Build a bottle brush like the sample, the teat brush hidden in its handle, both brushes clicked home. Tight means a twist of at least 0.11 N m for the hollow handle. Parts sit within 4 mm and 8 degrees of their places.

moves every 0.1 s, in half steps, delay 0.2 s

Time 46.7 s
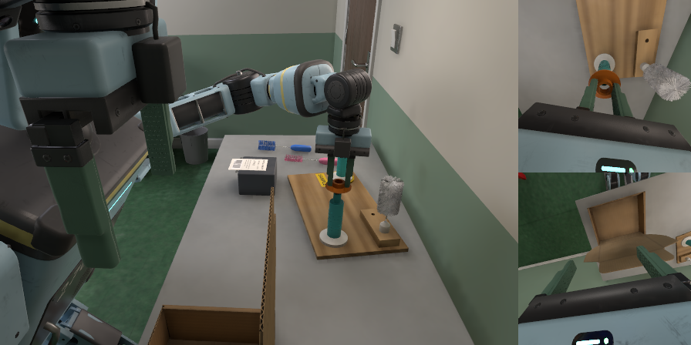C528 R476537308500600500509500600110e421512263 L543604426500600500597500477027e490563481

hold
L500504500
L501506502
L501506502
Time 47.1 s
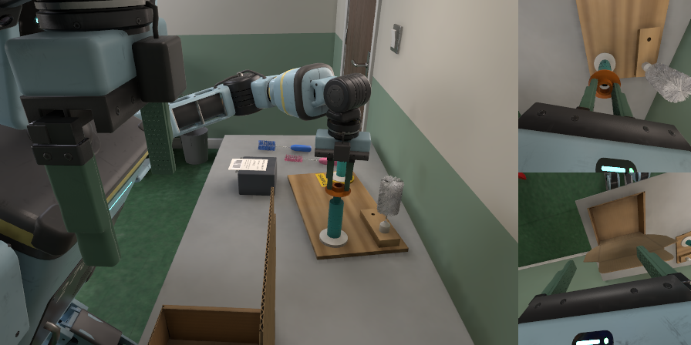C528 R476537308500600500509500600110e421512263 L543604425500600500597500477027e490563481

L500506500
hold
hold
hold
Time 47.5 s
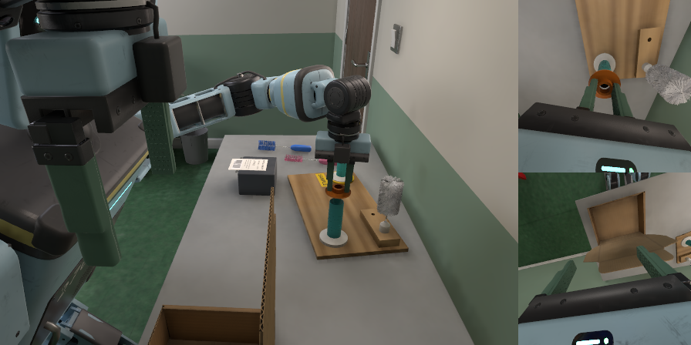C528 R476537308500600500509500600110e421512263 L543606426500600500597500477027e490564481

hold
L499500503
hold
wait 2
L500508500
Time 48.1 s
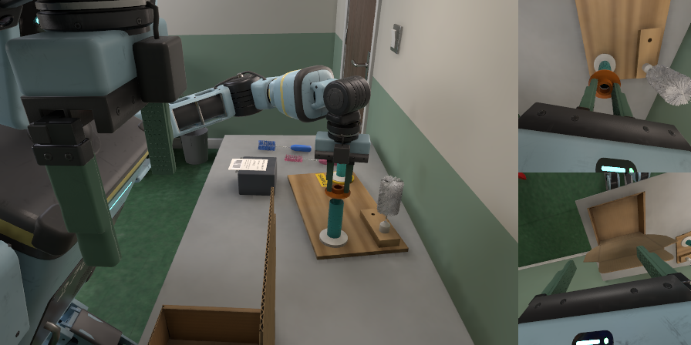C528 R476537308500600500509500600110e421512263 L543606426500600500597500477027e490564482

L500514500
L500510500
hold
hold
L500508500
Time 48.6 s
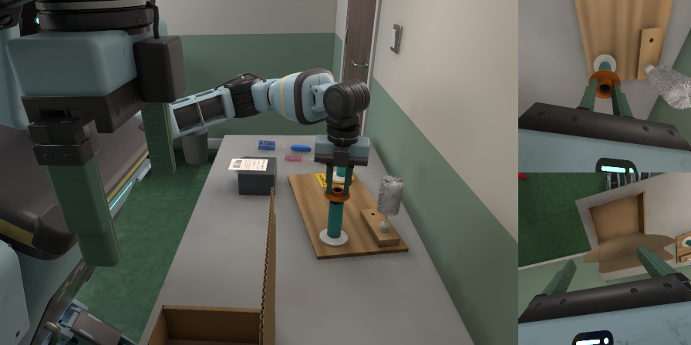C528 R476537308500600500509500600110e421512263 L543608426500600500597500477027e490565482

L500516500
L500520500
L500518500
L500510500
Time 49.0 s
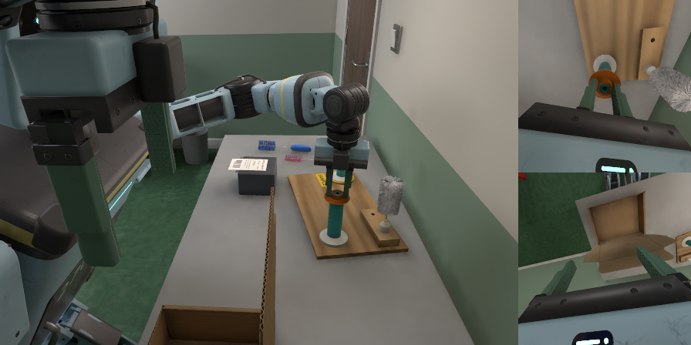C528 R476537308500600500509500600110e421512263 L543610426500600500597500477027e490567482

hold
hold
L500502500500500500516
hold
hold
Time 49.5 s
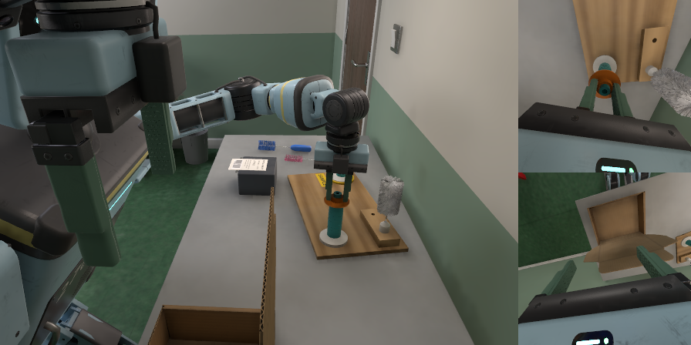C528 R476537308500600500509500600110e421512263 L543612426500600500597500477027e490567482

hold
hold
hold
L501476502
L507454503497496499510
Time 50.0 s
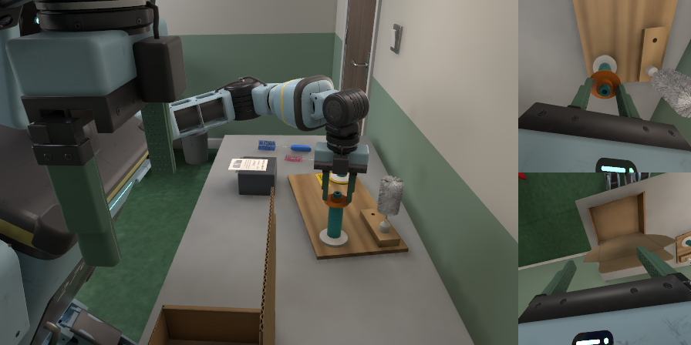C528 R476537308500600500509500600110e421512263 L543612426500600500597500477043e490567482

L526444509488484496500
L547448519477472494528e493484507
L564452522469466494500e498484501
L572460521469464497511
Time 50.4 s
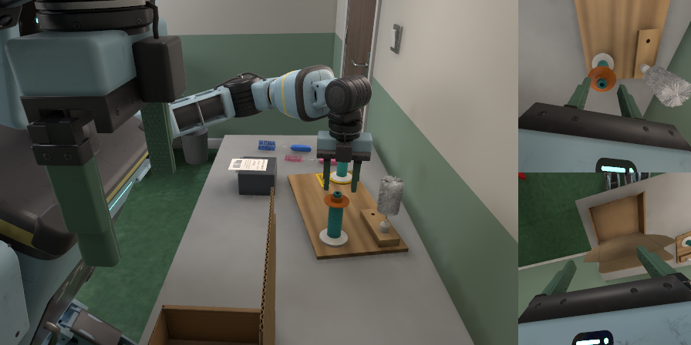C528 R476537308500600500509500600110e421512263 L547602427502600494599497485059e489564483

L577478513467464498500
L578494507467464498500
L565506506471468500500
L547508504477476501500
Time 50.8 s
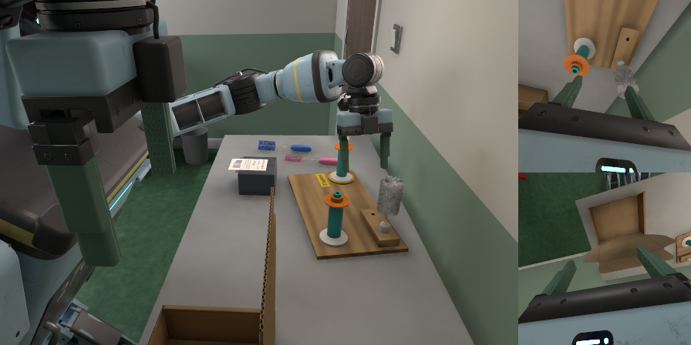C528 R476537308500600500509500600110e421512263 L560595431507596473599495510078e490563480

L526506502487486502500
hold
hold
hold
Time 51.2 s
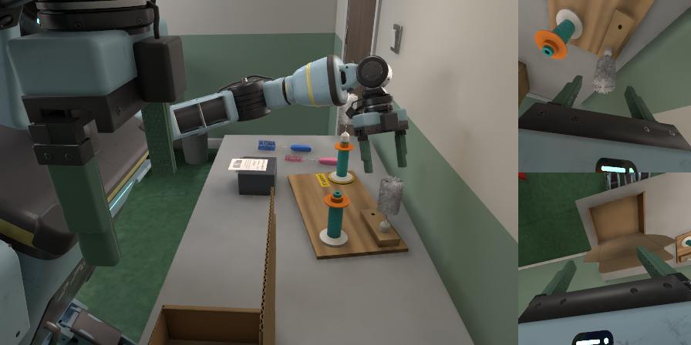C528 R476537308500600500509500600110e421512263 L571596432512590459596501529078e493566476

L503520491
L505542482
L507556475502500499500
L509560474
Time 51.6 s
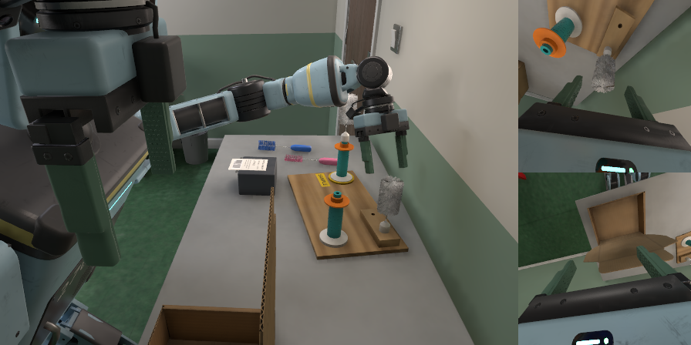C528 R476537308500600500509500600110e421512263 L571598431512590459596500529078e493567476

L509558474e503524491
L507550478e503518491
L506540481e503514491
L505532487
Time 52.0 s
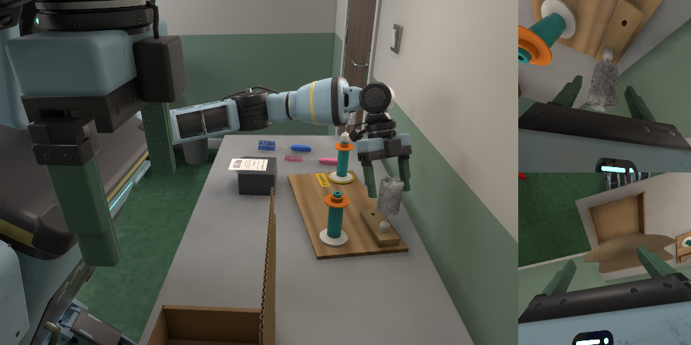C528 R476537308500600500509500600110e421511263 L573612425513591460596500529078e495574474

L503516493
hold
hold
hold
